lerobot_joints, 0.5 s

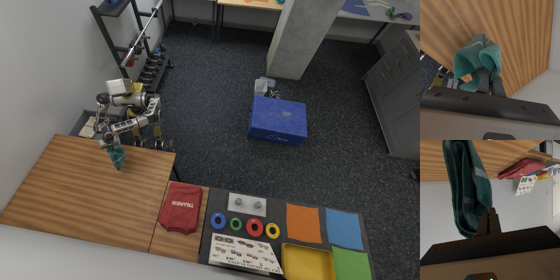R joints 34 22 -44 141 4 -81 -145, 437 -26 1068, 87 42 -27, -45 89 -4, 3. L joints 115 9 -94 65 -69 78 -86, 535 -39 1141, 22 -31 -93, 56 -74 38, 7. Torso joints 399. Base. Camera 1093 687 2361, -49 1 -87, -3 100 2
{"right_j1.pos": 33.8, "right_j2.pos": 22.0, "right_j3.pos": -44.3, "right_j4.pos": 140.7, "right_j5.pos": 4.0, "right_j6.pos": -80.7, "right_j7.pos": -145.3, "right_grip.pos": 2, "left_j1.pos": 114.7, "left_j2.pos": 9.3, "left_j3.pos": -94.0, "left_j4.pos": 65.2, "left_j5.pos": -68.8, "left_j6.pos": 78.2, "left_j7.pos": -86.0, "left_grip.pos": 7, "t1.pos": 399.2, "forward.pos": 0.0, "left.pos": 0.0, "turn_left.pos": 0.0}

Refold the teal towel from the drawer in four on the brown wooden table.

{"right_j1.pos": 45.2, "right_j2.pos": 15.7, "right_j3.pos": -42.6, "right_j4.pos": 137.5, "right_j5.pos": 11.4, "right_j6.pos": -97.0, "right_j7.pos": -146.8, "right_grip.pos": 0, "left_j1.pos": 114.7, "left_j2.pos": 9.4, "left_j3.pos": -93.9, "left_j4.pos": 65.2, "left_j5.pos": -68.7, "left_j6.pos": 78.2, "left_j7.pos": -86.3, "left_grip.pos": 5, "t1.pos": 399.2, "forward.pos": -0.2, "left.pos": 0.0, "turn_left.pos": 0.0}
